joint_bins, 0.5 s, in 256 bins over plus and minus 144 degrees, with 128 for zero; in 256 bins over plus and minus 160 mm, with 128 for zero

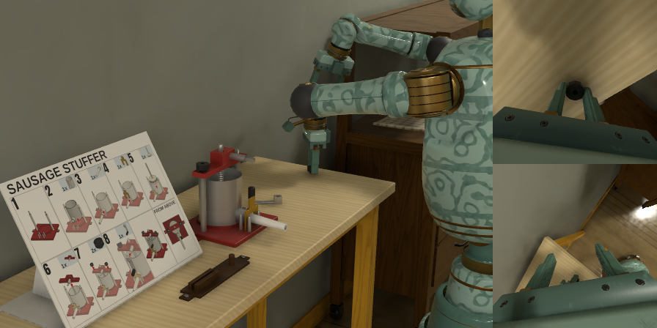R joints 94 16 -72 65 -142 104 42, 652 -94 208, 32 11 -94, -43 -87 -25, 71. L joints 86 15 -95 72 -127 95 83, 540 69 21, 0 0 -100, 80 -60 0, 30. Torso joints 331. Base. Camera -857 1685 727, 69 -66 -31, -69 -72 0

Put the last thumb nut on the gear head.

128 128 128 128 128 128 128 165 132 129 129 130 129 131 127 46 128 128 128 128
